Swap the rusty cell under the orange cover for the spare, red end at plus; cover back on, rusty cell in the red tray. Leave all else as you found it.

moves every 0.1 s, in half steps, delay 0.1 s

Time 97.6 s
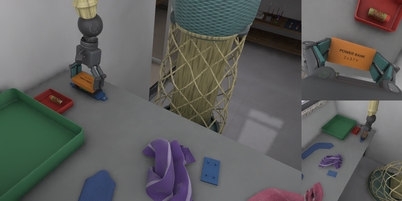C539 R443641452487598487416496554107e442465464

R502504501
R501508498e484510507
R500510500
R495508504
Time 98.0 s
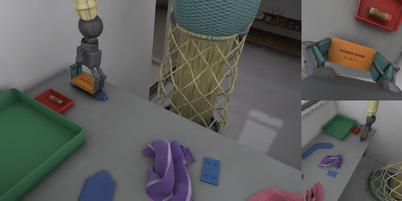C539 R444643452487598487416495554107e441466464

R492504505498500499500
R495502504496500495500
R499502502494500494500
R502500504
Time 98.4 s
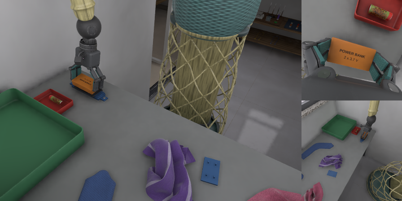C539 R443644453489598485416499554107e436468468

R505500508498500499500
R506502506492500505500
R505506503485500510500
R503514499488500509500
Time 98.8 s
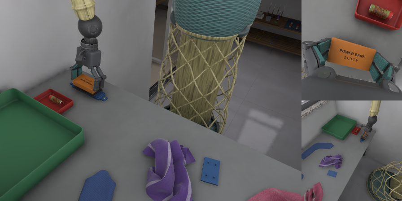C539 R443644453487597481416500554107e430470473

R501520498
R502520497
R502518497
R500520496
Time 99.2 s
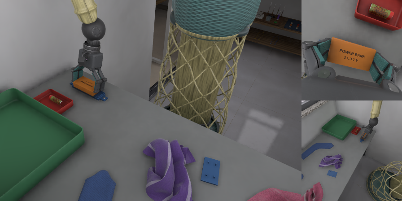C539 R443647453485596477416500554107e425475475

hold
R501514498
R501506498
hold
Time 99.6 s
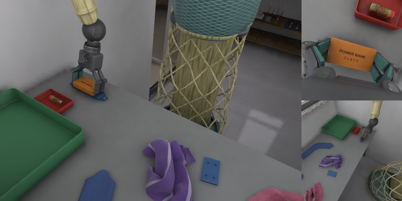C539 R443648453484596477416499554108e424476475

hold
R501502498
R501498498
hold
R501496498
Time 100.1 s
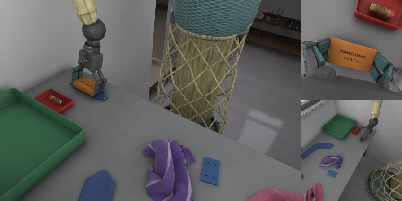C539 R443648453484596477416499554107e424476475

hold
hold
hold
R501498498499498497510
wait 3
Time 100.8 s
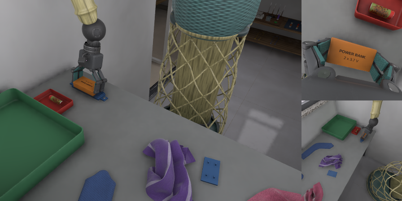C539 R443648453484596477416499554107e424476475

hold
hold
hold
R502498501500500500500
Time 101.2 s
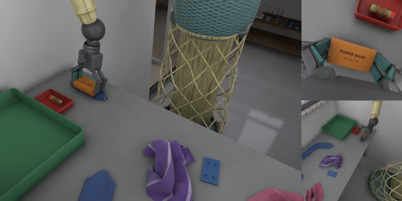C539 R443648453485596476416500554112e424476476

R502490501
R500478500e513474501
R500464500
R503454502
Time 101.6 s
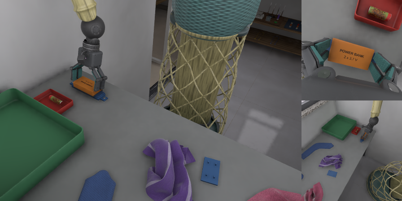C539 R443645453485596476416500554112e425473476

R508436510
R511422516
R513426517e547422526
R511442513
